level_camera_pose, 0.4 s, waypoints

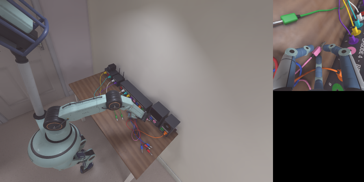R 137 1068 704, -33 73 60, 61 -32 72, 29, tips 0 -22 146, 20 11 146, -18 12 146. Base. Camera 1889, 13 72 68, 98 -18 0
R534767426467573560561468572029t500500500i500500500m500500500 B500500500

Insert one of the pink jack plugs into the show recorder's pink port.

R534768426468573561562468571012t500511500i490495500m508494500 B499500500
